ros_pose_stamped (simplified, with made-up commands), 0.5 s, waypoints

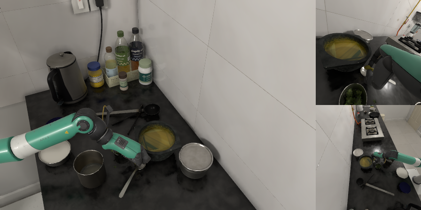R 698 -199 37, 23 1 -97, 55 -82 12, 2, tips 24 43 132, 27 75 135, 9 56 79. Camera 517 -720 848, 34 65 -69, 89 -45 1
pose: {position: {x: 0.6984, y: -0.1993, z: 0.0365}, orientation: {x: 0.949, y: 0.294, z: 0.112, w: 0.029}}
gripper: {position: 0.0018}
thumb: {thumb_x: 0.0241, thumb_y: 0.0430, thumb_z: 0.1320}
index: {index_x: 0.0267, index_y: 0.0746, index_z: 0.1345}
middle: {middle_x: 0.0088, middle_y: 0.0557, middle_z: 0.0787}

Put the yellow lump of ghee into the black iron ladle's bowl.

pose: {position: {x: 0.6879, y: -0.2031, z: 0.0953}, orientation: {x: 0.926, y: 0.292, z: 0.237, w: -0.038}}
gripper: {position: 0.0000}
thumb: {thumb_x: 0.0241, thumb_y: 0.0445, thumb_z: 0.1322}
index: {index_x: 0.0267, index_y: 0.0737, index_z: 0.1346}
middle: {middle_x: 0.0088, middle_y: 0.0547, middle_z: 0.0819}
